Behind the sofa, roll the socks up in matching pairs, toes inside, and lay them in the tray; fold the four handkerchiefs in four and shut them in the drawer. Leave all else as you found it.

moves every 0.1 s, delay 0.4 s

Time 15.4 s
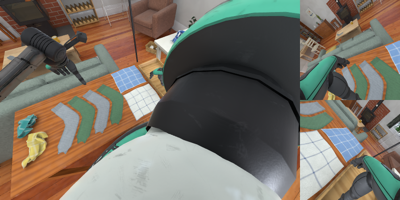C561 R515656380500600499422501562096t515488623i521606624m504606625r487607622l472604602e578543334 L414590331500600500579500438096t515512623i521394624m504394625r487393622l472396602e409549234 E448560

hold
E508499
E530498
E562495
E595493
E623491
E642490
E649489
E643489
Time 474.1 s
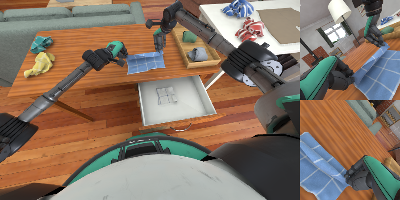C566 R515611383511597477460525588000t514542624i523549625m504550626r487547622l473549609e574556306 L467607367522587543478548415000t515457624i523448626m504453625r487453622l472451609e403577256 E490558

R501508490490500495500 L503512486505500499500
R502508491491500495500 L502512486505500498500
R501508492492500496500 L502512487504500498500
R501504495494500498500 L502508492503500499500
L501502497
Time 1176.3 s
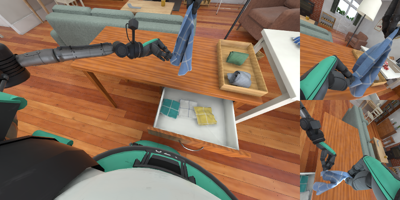C561 R533539354517598496435514575000t514541625i520551626m504548626r488547622l473549609e592514276 L521578351587541473471500404000t508457623i518458623m504447628r487453622l472451609e400544298 E515554

Lt501505500m500495499l501497499
Lr500496500
hold
hold
hold
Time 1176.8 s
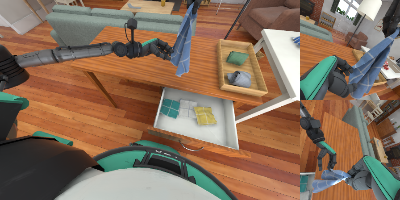C561 R533539354517598496435514575000t514541625i520551626m504548626r488547622l473549609e592514276 L520578351587541473471500404029t515476625i521432626m504432626r488434622l472429610e400544298 E515554

hold
hold
L493500502498501497500
L485501505497502494500
L481503506497503492500
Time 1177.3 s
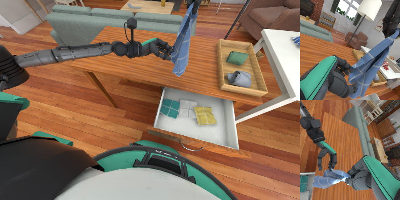C561 R533539354517598496435514575000t514541625i520551626m504548626r488547622l473549609e592514276 L520578351587541473471500404033t515478625i521430626m504429625r488429622l473427609e400544298 E515554

L481502506498502491500
L482503505498502492500
L482504505498502494500
L483506505498502495500
L483508505499501494500
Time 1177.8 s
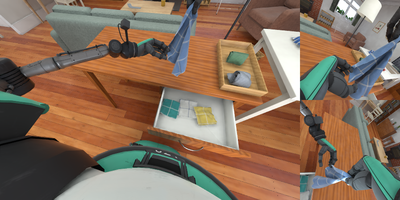C561 R533539354517598496435514575000t514541625i520551626m504548626r488547622l473549609e592514276 L516578353589535471469499405033t515477625i521430626m504429625r488429622l473427609e398553293 E515554

L484510504499501494500
L485510503498501495500
L490506502e503511494
Le502506497
hold
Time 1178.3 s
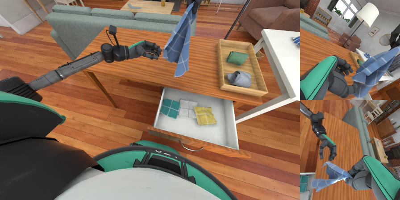C561 R533539354517598496435514575000t514541625i520551626m504548626r488547622l473549609e592514276 L506580355591523466466499406033t515477625i521430626m504429625r488429622l473427609e397563286 E515554

hold
hold
hold
hold
hold
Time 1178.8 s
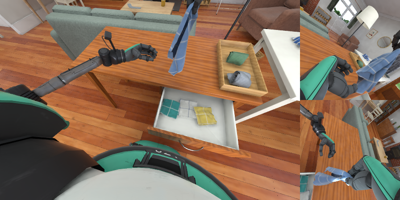C561 R533539354517598496435514575000t514541625i520551626m504548626r488547622l473549609e592514276 L501584356592517465465500406033t515477625i521430626m504429625r488429622l473427609e398567284 E515554

hold
hold
hold
hold
hold
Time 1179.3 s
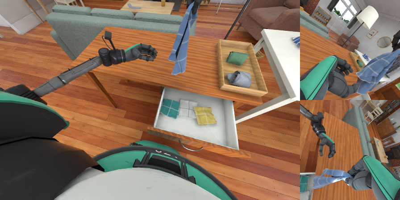C561 R533539354517598496435514575000t514541625i520551626m504548626r488547622l473549609e592514276 L501584356592517465465500406033t515477625i521430626m504429625r488429622l473427609e398567284 E515554

hold
hold
hold
hold
hold
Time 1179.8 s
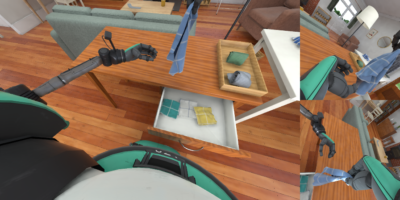C561 R533539354517598496435514575000t514541625i520551626m504548626r488547622l473549609e592514276 L501584356592518465465500406033t515477625i521430626m504429625r488429622l473427609e398567284 E515554

hold
hold
hold
hold
hold
